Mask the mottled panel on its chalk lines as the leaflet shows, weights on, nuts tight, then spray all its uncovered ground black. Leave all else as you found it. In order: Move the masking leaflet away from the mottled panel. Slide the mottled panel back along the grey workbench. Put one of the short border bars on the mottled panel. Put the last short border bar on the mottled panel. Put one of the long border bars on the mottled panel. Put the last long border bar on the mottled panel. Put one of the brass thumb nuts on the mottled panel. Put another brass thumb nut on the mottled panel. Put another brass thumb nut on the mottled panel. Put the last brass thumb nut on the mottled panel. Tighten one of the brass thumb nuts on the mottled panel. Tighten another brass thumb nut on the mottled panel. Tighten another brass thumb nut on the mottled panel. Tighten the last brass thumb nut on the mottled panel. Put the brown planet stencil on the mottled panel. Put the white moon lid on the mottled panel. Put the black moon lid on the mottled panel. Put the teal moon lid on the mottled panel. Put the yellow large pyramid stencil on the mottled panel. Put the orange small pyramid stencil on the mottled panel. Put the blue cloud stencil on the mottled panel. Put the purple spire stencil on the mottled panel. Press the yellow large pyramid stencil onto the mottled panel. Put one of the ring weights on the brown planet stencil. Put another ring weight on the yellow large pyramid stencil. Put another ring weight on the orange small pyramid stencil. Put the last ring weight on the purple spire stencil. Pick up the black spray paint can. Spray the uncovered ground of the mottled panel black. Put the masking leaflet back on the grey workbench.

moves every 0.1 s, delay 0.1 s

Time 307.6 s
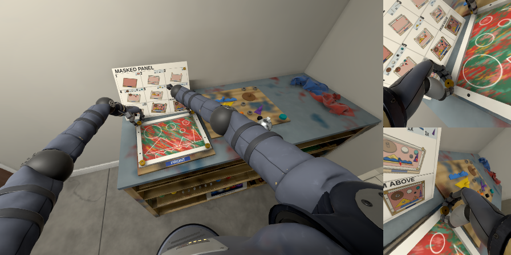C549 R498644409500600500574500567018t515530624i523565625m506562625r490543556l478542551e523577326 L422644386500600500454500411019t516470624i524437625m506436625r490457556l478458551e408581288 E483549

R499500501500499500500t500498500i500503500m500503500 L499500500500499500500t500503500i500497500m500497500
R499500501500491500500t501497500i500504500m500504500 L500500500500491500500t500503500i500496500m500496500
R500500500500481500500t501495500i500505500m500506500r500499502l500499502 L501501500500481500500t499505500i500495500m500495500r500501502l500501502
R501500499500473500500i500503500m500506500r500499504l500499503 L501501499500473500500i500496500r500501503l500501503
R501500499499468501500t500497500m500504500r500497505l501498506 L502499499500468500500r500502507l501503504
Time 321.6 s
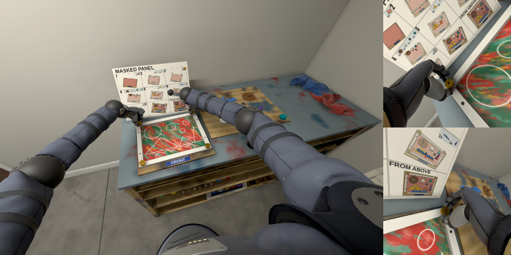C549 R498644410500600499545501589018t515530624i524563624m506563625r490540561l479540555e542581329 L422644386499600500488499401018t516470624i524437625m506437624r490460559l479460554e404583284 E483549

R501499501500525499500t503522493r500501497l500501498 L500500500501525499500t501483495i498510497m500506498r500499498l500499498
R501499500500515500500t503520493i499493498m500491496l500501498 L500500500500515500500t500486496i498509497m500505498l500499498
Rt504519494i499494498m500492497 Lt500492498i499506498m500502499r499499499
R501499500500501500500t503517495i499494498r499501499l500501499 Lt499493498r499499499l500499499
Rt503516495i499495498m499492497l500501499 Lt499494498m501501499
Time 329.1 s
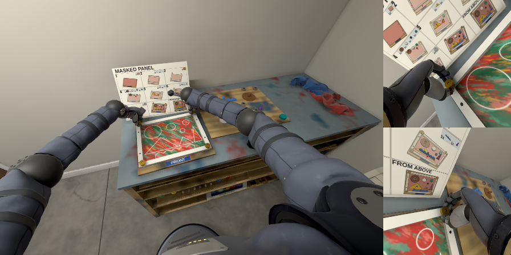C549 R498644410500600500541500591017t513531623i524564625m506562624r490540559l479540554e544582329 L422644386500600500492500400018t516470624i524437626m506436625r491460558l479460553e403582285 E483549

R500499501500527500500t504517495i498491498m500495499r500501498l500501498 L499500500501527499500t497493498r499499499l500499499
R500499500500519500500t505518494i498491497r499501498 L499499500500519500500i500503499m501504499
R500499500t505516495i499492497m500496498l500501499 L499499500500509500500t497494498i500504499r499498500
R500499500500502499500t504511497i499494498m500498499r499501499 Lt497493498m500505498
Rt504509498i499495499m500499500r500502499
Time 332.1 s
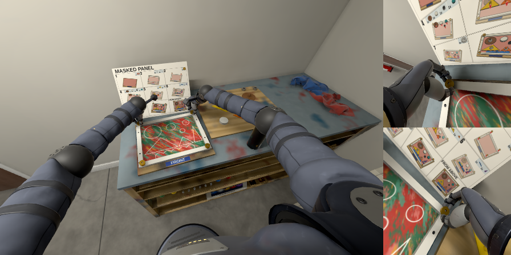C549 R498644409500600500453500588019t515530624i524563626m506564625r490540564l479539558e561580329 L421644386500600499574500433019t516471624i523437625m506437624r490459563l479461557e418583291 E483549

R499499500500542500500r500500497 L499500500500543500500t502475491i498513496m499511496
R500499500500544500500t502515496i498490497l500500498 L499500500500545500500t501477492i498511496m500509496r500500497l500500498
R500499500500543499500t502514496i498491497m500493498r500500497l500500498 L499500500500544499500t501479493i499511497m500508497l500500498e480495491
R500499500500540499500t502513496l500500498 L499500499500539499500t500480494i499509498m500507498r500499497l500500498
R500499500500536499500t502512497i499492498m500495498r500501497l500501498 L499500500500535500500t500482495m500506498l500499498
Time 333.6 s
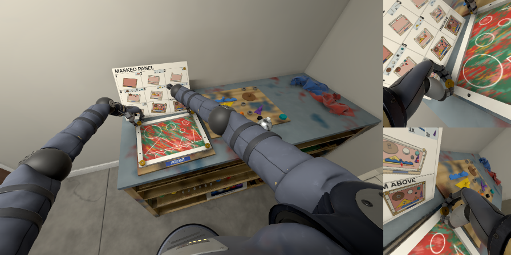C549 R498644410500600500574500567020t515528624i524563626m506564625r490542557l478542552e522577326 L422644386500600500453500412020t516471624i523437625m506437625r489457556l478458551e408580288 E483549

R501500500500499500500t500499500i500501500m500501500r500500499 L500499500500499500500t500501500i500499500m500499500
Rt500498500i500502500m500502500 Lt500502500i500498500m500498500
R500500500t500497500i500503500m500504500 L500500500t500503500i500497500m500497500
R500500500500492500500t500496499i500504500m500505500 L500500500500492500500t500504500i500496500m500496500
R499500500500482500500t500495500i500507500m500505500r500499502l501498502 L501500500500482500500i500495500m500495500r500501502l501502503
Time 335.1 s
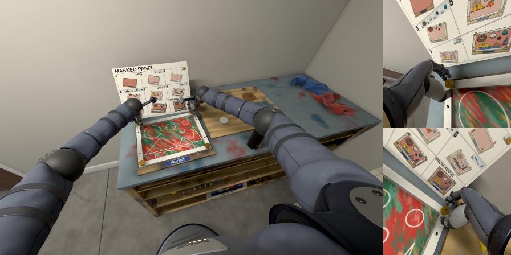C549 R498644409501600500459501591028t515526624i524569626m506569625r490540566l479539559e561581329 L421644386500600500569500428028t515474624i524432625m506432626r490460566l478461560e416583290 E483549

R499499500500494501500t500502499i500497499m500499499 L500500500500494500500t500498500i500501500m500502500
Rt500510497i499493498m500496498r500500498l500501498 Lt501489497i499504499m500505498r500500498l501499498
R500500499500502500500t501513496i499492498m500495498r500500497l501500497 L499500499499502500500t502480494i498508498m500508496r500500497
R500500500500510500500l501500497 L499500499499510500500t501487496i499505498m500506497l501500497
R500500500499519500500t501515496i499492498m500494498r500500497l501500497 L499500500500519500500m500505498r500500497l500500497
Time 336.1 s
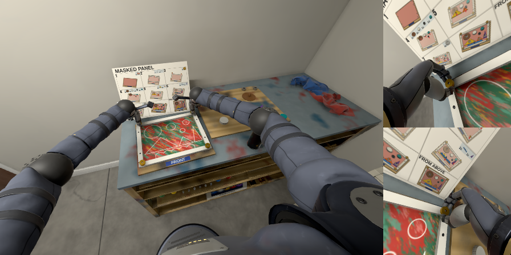C549 R498643410500600499504501600018t515530624i524563626m506565625r490540560l479539554e555581329 L422644386499600499531500405018t517470624i524436625m506437624r491460561l479460555e406583286 E483549

R500500500500537500500i499492497 L500499500501537499500t499479493r499499497l500500498
R501500500500533500500t503511497i499493498m500495499l500501498 L500499500501533499500t499480493l500500498e502496504
R501500500500528499500t503511497i499494498r500501499l500501499 L501499500501529500500t498481494l500499498
R500500500500523499500t504510497 L501499501500524500500t497486496i499509498m500507498r500499499
R500500499500514500500i499495499m499497499r499501499l500501499 L501499500500514500500i499510497r500498499
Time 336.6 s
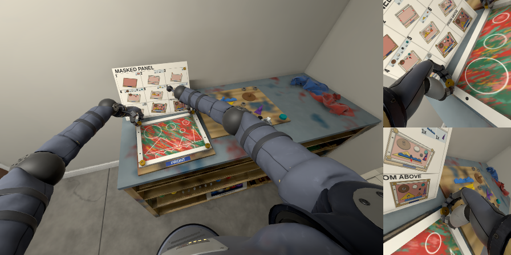C549 R498644410500600500565500576019t514529624i524562625m507564625r490541557l478540552e531579328 L421644386499600500465500406018t518469624i523435625m506438625r490459557l479459551e405581286 E483549

Rt505509498i499496499r499501499 Lt495485495i499509497m500505497
L501500499500501500500t495486496i499508498m500504498
Ri498495498r500502499 Lt494488496i499507498
L501499500
hold
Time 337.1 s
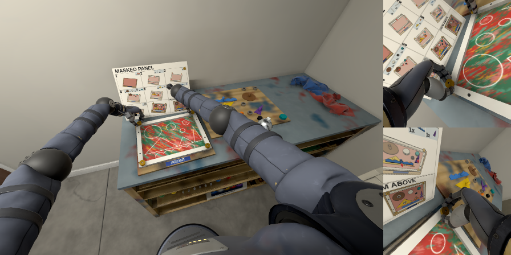C549 R498644410500600500574500567019t514530624i524563626m506564625r490542556l478541551e523577326 L421644386500600500454500411018t517470624i524435625m506438625r490457556l478458551e408580288 E483549

Rt504509498i499494498m500496498 Lt495489496
Lt495489497i500506499m500504499
Rt502504499i499497499m500498499 Lt498495499i500503500m500502500
R501499500500499500500t500499500i500501500m500501500 L500499500500500500500t501500500i500499500m500499500
Rt500498500i500502500m500502500 Lt501501500i499498500m500498500
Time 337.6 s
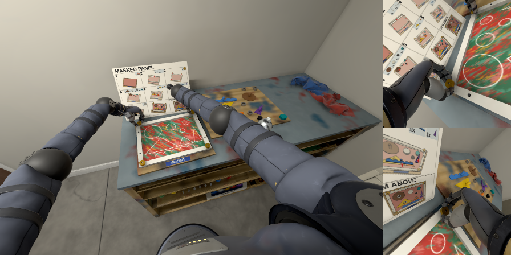C549 R498644410500600500574500567019t515530624i525563625m506564625r490543556l478541551e523577326 L422644386500600500454500411019t516471624i524436625m505438625r490457556l478458551e408580288 E483549

R501500500500501500500t500497500i500503500m500503500 L501500499t500503500i499497500m500496500
R501500500500495500500t500497500i499504500m500504500 L501500499500494500500t500503500i500496500m500496500
R500499500500484500500t500495500i499506500m500505500r500499502l500499501 L500500499500484500500t499505500i500496500m500493500r500502502l500501501
R501500500500475500500r500498506l501498505 L500501499500476500500i500497500m501495500r500502506l500502505
R501500500500470500500r500498504l500499504e548506506 L501500500500471500500i500498500r500500505l500501504e492507492
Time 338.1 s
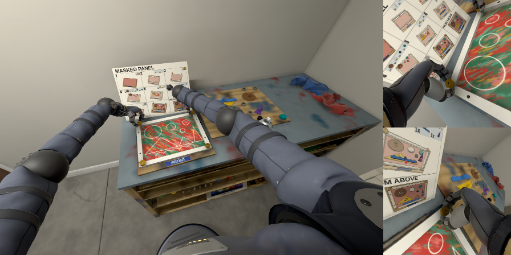C549 R498644410500600500566500575028t514525624i524568625m506569625r490543556l478541551e531579328 L422644386500600500464500407028t516475624i524431625m506432625r490458556l478459551e406581286 E483549

R501500499500468500500t501499500r500497504l501499506 L501500500500467500500t499501500r500500503l501502504
R500499499500464501500m501501500r500498504 L500499500500463500500r500500502l501501504
R499500500500460501500l501499504 L500499500500460500500r500500502l501501504
R500500500500457501500l500500502 L501499501500457500500r500500502
R500499500500455501500t500501500i500499500m500499500r500501503e527494500 L501500501500455500500t500498500i500502500m500501500r500501504
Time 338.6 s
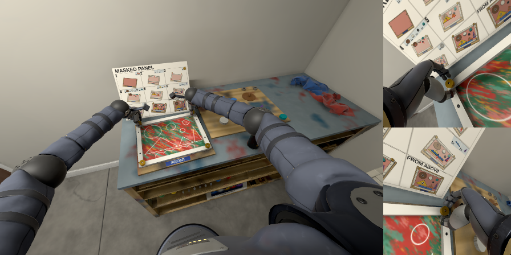C549 R498644410501600500507500600034t515522624i524571625m506572625r490539564l479539558e554582329 L422643386500600500527500404034t515478624i524429625m506429625r490459563l479461558e405583285 E483549

R501499501500461501500t500509500i500495500m500491500r500501502 L500500500500461501500t500495500i500505500m500505500r500501503
R500499502500471501500m500490500 L500500500500470501500i500505500
R499499501500482501500t500504500i500495500m500496500 L499500499500481500500t500496500i500505500m500505500
Rt500498500i500495500 L500500499500492500500t500496500i500505500m500505500
Rt500502500i500499500m500499500 Lt500496500
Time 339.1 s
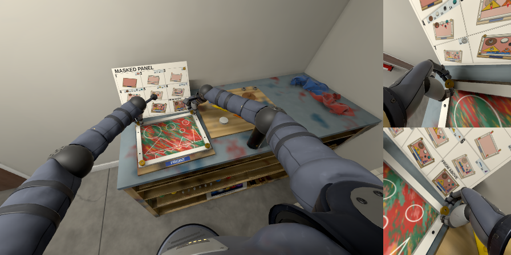C549 R498644410500600500447500585022t515528624i524566625m506564625r490540566l478539559e561580329 L421643386500600501578500438024t515473624i524434625m506434625r490460566l479461559e420582292 E483549

R499500499500501500500t501514496i499494498m500493498r500500498l501500499 L499500500499501500500t500493498i500503499m500503499r500500499
R500500499500512500500t502522493i499491497m499489496r500500497l501500497 L500500500499513500500t501481494i499508497m499508496r500500497l500499498
R500500499500527500500t502519494i499492497m499491496e494512496 L500500499500528500500t502474490i498511495m499511494l501500497
R499500500500538499500i499492497m499490496r500500497l501500497 L499500499500538500500t501477492i498510497m499510496r500500497l501500497
R499500500500544499500t505519494i498491497r500500497 L499500499500544500500t499477492i498512496m500511496r500500497l501500497
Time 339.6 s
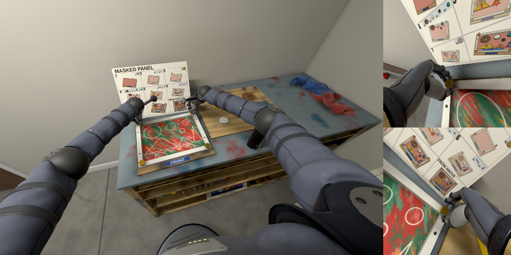C549 R498644409500600500464500593018t513531624i524564625m506563625r490540563l479539557e560582328 L421644386500600500565500424018t518470624i524437625m506437624r490460564l479461557e414583289 E483549

R500499500500541500500t507521492i498491497m500488495l500500498 L499499500501541499500t496476491i498514496r500500497e473498488
R501499500501525500500t509523492i498490497m500487495r500500497l500500498 L500499500501524499500t494477491r500500497l500500498
Ri498491497l500500498 Lt492479493i499513496m500508497r500500497l500500498
Rr500501497l500501498 L501499500500502500500t490480493m501506497l500500498
Rt511521493i498492498m499487495l500501498 Lt489482494i499511497m501505498r500499498l500499498
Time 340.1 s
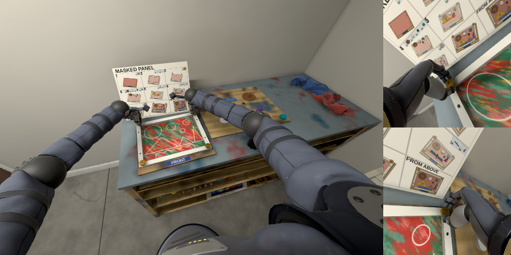C549 R498644409500600500517500599018t510531623i524562624m507564625r490540559l479539554e552585328 L422644386500600500518500402017t522470624i523436625m505439624r491460559l479461554e405583284 E483549

Rt511520493i498493498m499488495 Lt489483494i499510497m501504498
Rt512519494r499501499l500501499 Lt492485495i499509497m500503498r499499499l500499499
Rt509515495i499495498m499491496 Lt497489497i499507498m500502499
Rt503506499i500498500m500496499r500501500 L502500500500500500500t499496499i500503500m500501500r500500499
R500500500499500500500t499500500i500501500m500501500r501499501l500499501 Lt501501500i500499500m500499500r501500500l500501500
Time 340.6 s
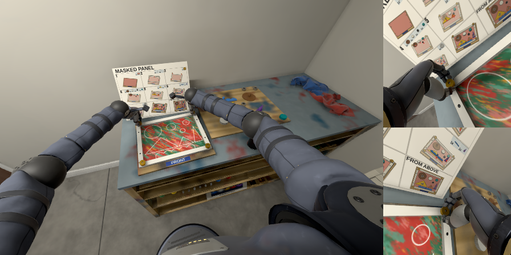C549 R498644409500600500516500599018t512530624i524563625m507564625r490541557l478541552e552584328 L421644386500600500518500402018t514470624i524436625m506439624r490459557l479460552e404583284 E483549

R500500500t499498500i500502500m500502500 Lt501502500i500498500m500498500
R500500500500499500500t500497500i500503500m500503500 L501500500500499500500t501503500i500497500m500497500
R500500500500484500500t500496500i500504500m500504500 L501500500500483500500t501503500i500496500m500496500
R500500500500465500500t505502501i500499501m499497500r499500508l501499507 L501500500500465500500t500497500i500503499m500499500r499501509l501501507
R502500500500458500500t505505501i500496501m499495500 L501500500500459500500t500491498i499506498m500503499r499500508l501500507
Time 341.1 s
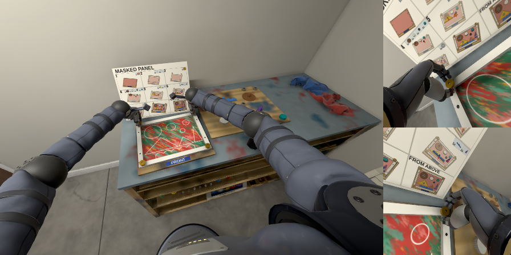C549 R498644410501600500506500600026t510526624i524567625m507567625r491540558l478540552e554584328 L422644386500600500528500404025t516474624i524432626m506435625r491459557l478461552e406584285 E483549

R502500500500459501500t504506500i500495500e519492501 L501499500500459500500t499498500i500502500m500501501r499500507l500500506
R500500500500467501500t502509497i499496498m500496498l500500501 L500499500500466501500t500496499i500501500m500501500
R500499500500482501500t501519493i498490496m500493496r500500497l500500498e505494502 L498500500500481501500t502485496i499506499m500508497r500500499l500500499
R499499499500494501500t501522492i498489496m500492496 Lt503474490i498513496m500514493r500500497l501500497
Rt500522492i498488496m500492496l501500497 Lt504470488i498513495m499516492
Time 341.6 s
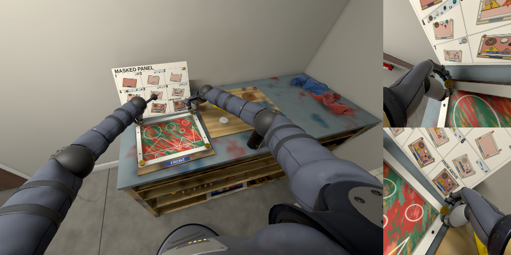C549 R498644409500600499447501585018t516530624i524565625m506563624r490540565l479539559e561582328 L422644386500600500579500438020t515470624i524436625m506434625r490460566l479461559e420582292 E483549

R498498499500507500500t500524491i498487496m500491496r500500497 L498499499499506500500m499516493r500500497l501499497
R498498499500522500500l501501498e494512495 L498499499500522500500t504472489r500500497e473502490
R499498500500535500500t500523491r500500497l501501498 L498499499500535500500t503474490i498511497m500515494l500500498
R499498500501543499500t502522492i498489497r500501497l500500498 L498499499500543500500t501475490i499510497m500513494r500500497l500500498
R500499500501545499500t505520493l500500498 L499499500500545500500t497477491i499510497m500511495l500500498
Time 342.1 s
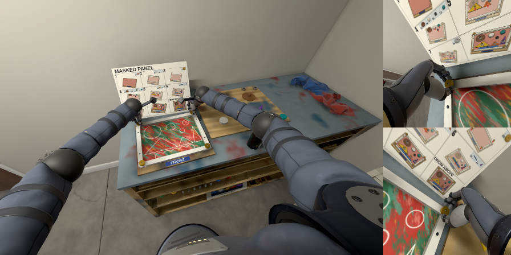C549 R498644409500600499473501596017t512532623i525564625m506563624r490540561l479540555e559585327 L422644386500600500558500419016t519469624i523438624m506437624r490460561l479460555e412583288 E483549

R501498500501530500500t509519494i498491497r500501497l500500498 L500499500501531500500t493479492m500509496r500499497l500499498
R500498500500512500500t511517495i498493498m499491497l500501498 L500499500t489481493i498510497m500507497
Rt512516496i498494498m499492497r500501498 Lt487482494m500506498r500499498l500499499
Rt513515496i498495498l500501499 Lt486482494i499509497r500499499l500499499
Rt513514496m500493497r500501499l500501499 Lt486483494m501505498
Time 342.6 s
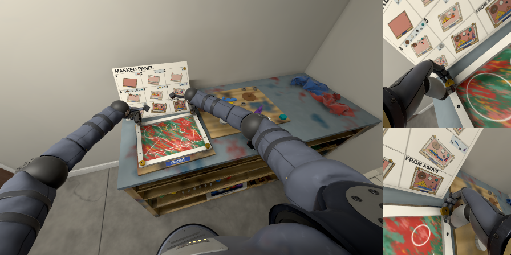C549 R498644409500600500517500599016t507532623i524562625m506563625r490541557l479540552e551586327 L421644386500600500518500402015t524468623i523437625m505439624r490459557l478459552e405584284 E483549

Rt513513496i498494498m500494498r499501499 Lt486484494i500508497r500499499
Rm500496498 Lt486485494i499507498r499499499
Rt509510498i498495499m500497499r500501500 Lt495490497i499504499m501505498
Rt503504500i499498500m500499500r501500500 Lt497496499i500501500m500502499r500500501
R498499500500499500500t499499500i500501500m500501500 L498500499500500500500t501501500i500499500m499500500
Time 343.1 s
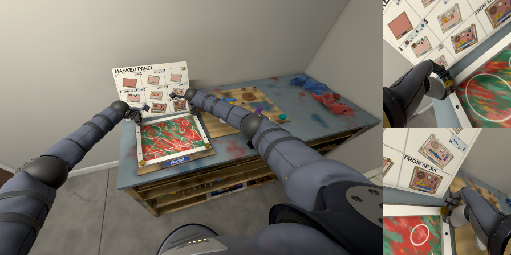C549 R498644409500600500517500599016t510532623i524564625m506561624r490542556l478541551e551586327 L422644386500600500518500402016t521468624i524438624m506437625r490458556l478459551e405584284 E483549

R498499500t500498500i500502500m500503500 Lt500502500i500497500m500498500r501501500
R498499500500497500500t500497500i500503500m500504500 L499500499500498500500t499503500i500496500m500497500
R499500500500482500500t501496500i500504500m500505500 L499500500500482500500t499504500i500496500m500496500
R500500499500465500500t506501501i500497500m501502501r499498510l501498509 L500500500500465500500t492501501i500498501m501502501r499501509l501502509e519498512
R502501499500458500500t507507499i499497499m500499500 L502499500500459500500t493491498i499503500m501504499l501502508
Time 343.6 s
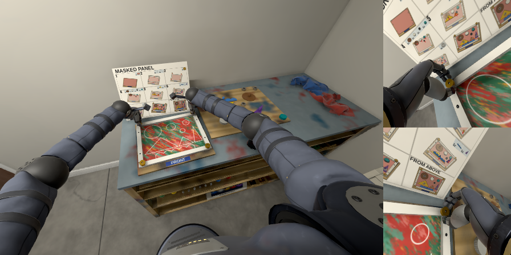C549 R498644410500600500505500600024t509527624i524568625m506566624r491542556l478541551e554586328 L422644386500600500530500405024t523472624i524433625m505434625r491459557l478459551e407584285 E483549

R503501500500459500500t506519495i499491498m500492498r499499506l500499505 L502499501500459500500t496479494i498509498m501509497r499500505l500501504
R502500501500468500500t504529489i498488496m499487495r500501498l500501498e509493502 L501500501500467501500t501469488i498514496m500512494r500499497l500500498
R500500501500483500500t502531487i498485495m500486494r500500497l501500497 L500499501500483501500t504470488i498513496m499513494r500500497
Rr500500497l501501498 Lt506471488i498513496m499514494r500500497l501499498
Rt499529488m500488495r500500497l500500498 Lt507472489r500500497l501499498
